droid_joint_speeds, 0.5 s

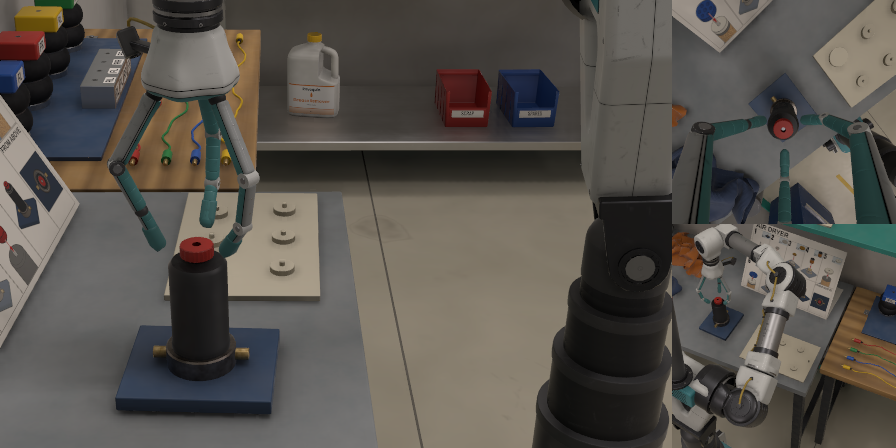R joints 120 -9 -108 73 -60 78 48, 458 235 164, 0 0 -100, -90 -45 0, 60, tips 0 -36 199, 32 17 199, -31 19 199. Torso joints 280. Base. Camera 250 1069 606, 8 -89 -45, -99 -10 2

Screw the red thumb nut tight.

[0.29, 0.44, 0.09, 0.83, -0.29, -0.51, 0.68, 0.54, 0.000, -0.009, 0.000, 0.005, 0.004, 0.000, -0.006, 0.002, 0.000, 0.000, 0.000, 0.000, 0.000]
